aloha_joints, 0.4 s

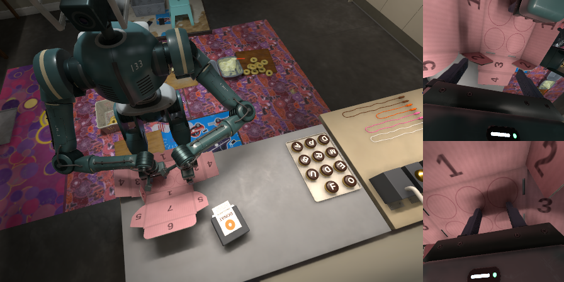R joints 45 17 -80 101 47 -93 77, 338 -9 17, -1 -1 -100, 3 -100 1, 54. L joints 51 38 -66 111 68 -101 -23, 368 142 105, -14 0 -99, -99 -1 14, 106. Torso joints 421. Base. Camera 703 184 946, -47 9 -88, 23 97 -2
[0.882, 0.658, -1.155, 1.939, 1.184, -1.771, -0.406, 0.97, 0.783, 0.292, -1.393, 1.755, 0.826, -1.629, 1.343, 0.49, 0.421, 0.000, 0.000, 0.000]

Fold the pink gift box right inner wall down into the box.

[0.824, 0.678, -1.185, 1.983, 1.128, -1.726, -0.384, 0.97, 0.764, 0.286, -1.405, 1.715, 0.806, -1.593, 1.326, 0.49, 0.420, 0.000, 0.000, 0.000]
